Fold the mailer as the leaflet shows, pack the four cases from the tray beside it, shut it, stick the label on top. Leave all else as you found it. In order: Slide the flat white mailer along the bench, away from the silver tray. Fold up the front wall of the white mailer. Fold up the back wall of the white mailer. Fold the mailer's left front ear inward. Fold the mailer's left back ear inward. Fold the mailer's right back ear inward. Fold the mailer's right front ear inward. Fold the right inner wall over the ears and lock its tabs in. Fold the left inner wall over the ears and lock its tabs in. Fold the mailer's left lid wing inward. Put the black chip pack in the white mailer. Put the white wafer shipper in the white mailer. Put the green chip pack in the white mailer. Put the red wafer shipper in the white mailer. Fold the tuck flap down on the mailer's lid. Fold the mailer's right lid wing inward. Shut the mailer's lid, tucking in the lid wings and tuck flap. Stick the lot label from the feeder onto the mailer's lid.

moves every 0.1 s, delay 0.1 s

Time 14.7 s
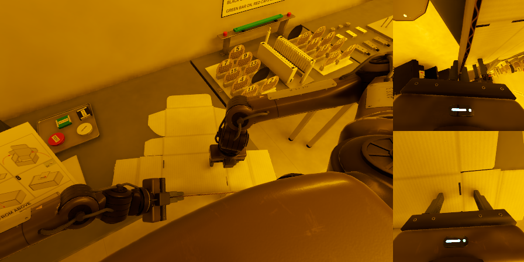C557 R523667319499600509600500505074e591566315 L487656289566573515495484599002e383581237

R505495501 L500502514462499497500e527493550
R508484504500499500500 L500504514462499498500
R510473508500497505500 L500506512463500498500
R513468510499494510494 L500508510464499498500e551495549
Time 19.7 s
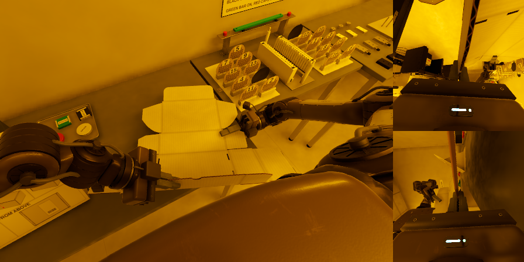C557 R521647338406507465501599516002e598576303 L487623284566574509495492600002e379569236

R498504505531499502500 L499540502511500501500e500518487
R498505502531499503500 L499540501511500501500e501517487
R498506499531499503500 L500539501511500501532
R499507496531499502500 L500540501511499501500
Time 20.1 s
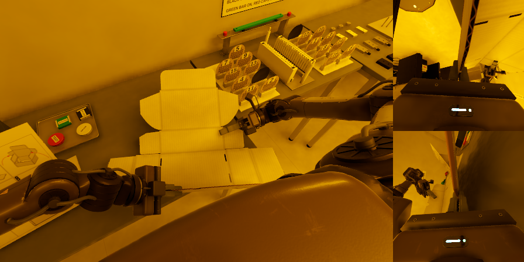C557 R521650341406518471498582558002e600572303 L487642285566572521495476597002e379578230

R499507494530499502500 L500539501511499501500
R499506493524499502500 L499532501510500501500
R499505492520499501500 L499523500507500501500
R500500490523499501500 L498512499
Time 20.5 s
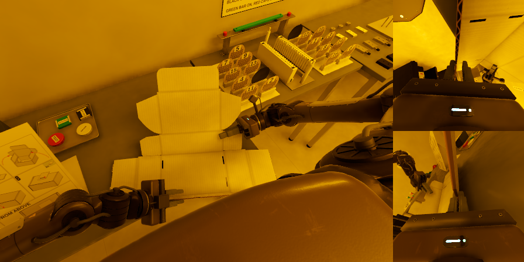C557 R520652339406525478495555584002e603569301 L487656286565569531495463593032e381586225

R501496486527500501500 L499502498501500500500
R502495483530500501500 L498498498
R501495482531499501500 L496496496
R501497481532499501500 L486485492501500500500
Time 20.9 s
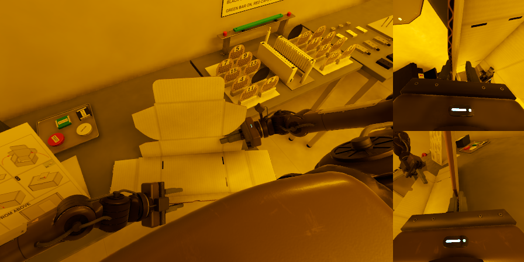C557 R521651333405530491495514599002e608561297 L486656286565569531495462593034e380585224

R501500481532500502500 L475476486503502501493
R501502480532500502500 L468479480512508507500e484472468
R501503481531500501500 L468487477522516514483
R501504485526500501500 L469494478529521518500
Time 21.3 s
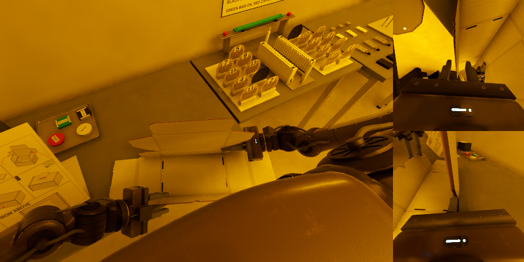C557 R521651325404528506496466594002e610559294 L473648279562570536512446584019e374574209

R500504490518499500500 L471499479533524520490
R499501498503499499500 L472501478535525521500
R499497506488500498500 L473502479535524521491
R499495513477500498500 L474507484532522520500
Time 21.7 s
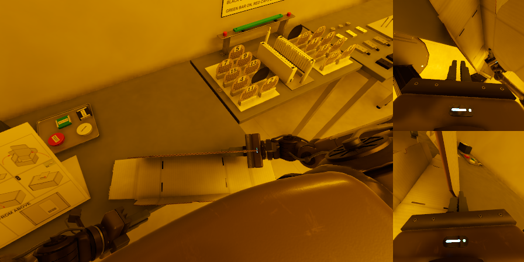C557 R521652324404528507495461592002e610560295 L460648270557565550555424536000e373565189

R499495516472500497500 L478513491527519517500
R499497515475500497500 L486524506516512511500
R499498511481501498500 L494530516506505504500
R499499505490501499500 L499519513502501501500
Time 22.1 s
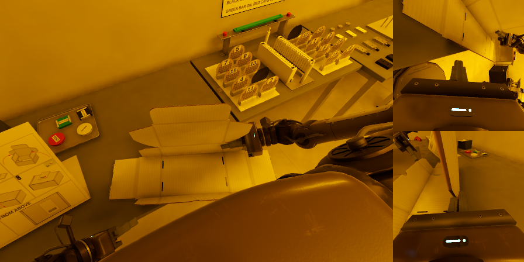C557 R521650330405531495495498600002e609560296 L454658272557560556570429504000e374568190

R500499501 L500506504
hold
hold
hold
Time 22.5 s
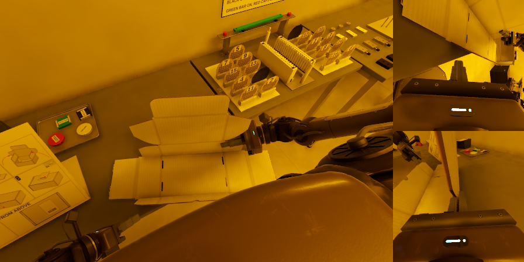C557 R521650331405530495495501600002e609560296 L454659273557560557571429503000e374570191

hold
R499500500
R498500500
hold
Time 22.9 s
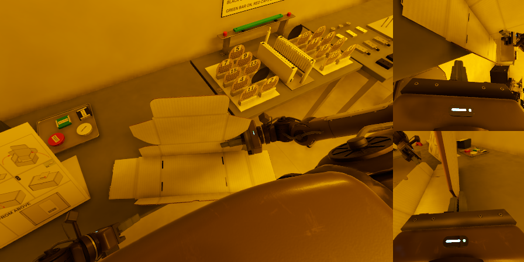C557 R520651331405530495495501600002e609560296 L454659273557560557571429504000e374570191

hold
L499500499
Le499498505
R500500499
Re496498504 L500500500e500497505
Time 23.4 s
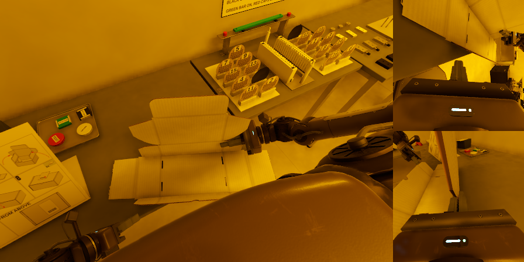C557 R520651331405530495495501600002e608561296 L453660273557560557571430504000e373569192

Re495496506 Le501496506
Re495496505 L500500499e501495508
Re495497504 Le501494508
R500501499e494497504 Le502493508
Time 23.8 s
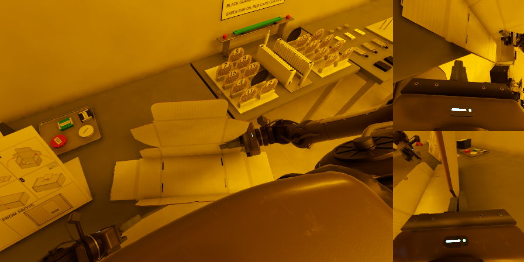C557 R520656331405530495495501600002e606564298 L453665273557560556571429504000e374572195

Re492496504 Le503493509
Re492496504 Le503493510
Re492496504 Le503493509
Re492496503 Le504493508
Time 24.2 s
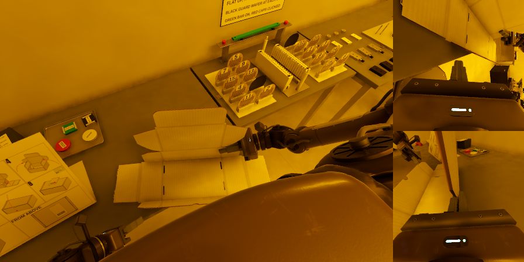C557 R520665331405530495495501600002e603571300 L453673273557560556571429504000e375577198

R500499499e492496502 Le504493508
Re492496501 Le504493508
Re491497501 Le505493508
Re491497501 Le505493508
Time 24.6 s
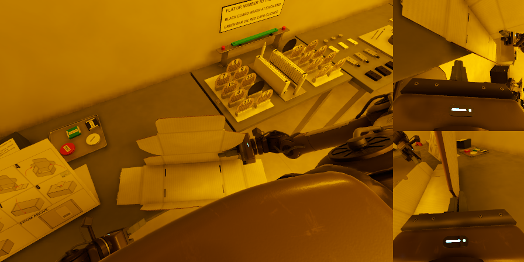C557 R520673331405530495495501600002e599578300 L454682273557560557571429503000e377582202

Re492497500 Le505494506
R499499499e494497500 Le504495504
Re496498500 L500499499e503496504
R500499499 Le501497502
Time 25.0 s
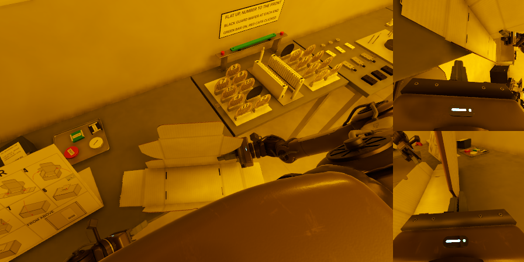C557 R520680331405530495495501600002e597584300 L453689273557560557571429503000e379586204

hold
hold
hold
B502495501
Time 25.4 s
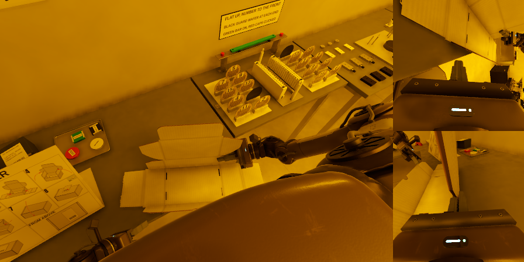C557 R520680331405530495495501600002e596585300 L453689273557560556571429504000e379587204

B506484504
B512472508
B517461511
B520453512
